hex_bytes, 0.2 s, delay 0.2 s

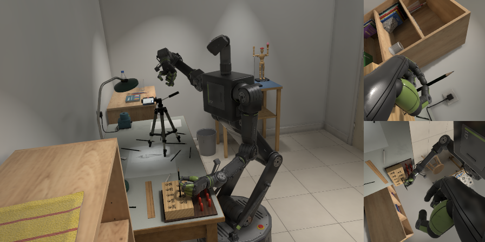R -132 349 1608, -37 27 -89, 74 67 -11, 10, tips 17 29 106, 18 64 107, 6 44 74, -10 40 66, -22 39 60. L -78 701 1134, -97 -22 6, 6 4 100, 0, tips 18 -36 107, 19 -52 108, 6 -45 62, -10 -43 56, -22 -42 51. Base. Camera 837, -3 34 94, 100 8 0

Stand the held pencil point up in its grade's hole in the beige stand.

800800800800800800E668008008008008008008008008008008008008008008007CA8017F0800800800FFF800800800800800800800800800800800800800800800800800800
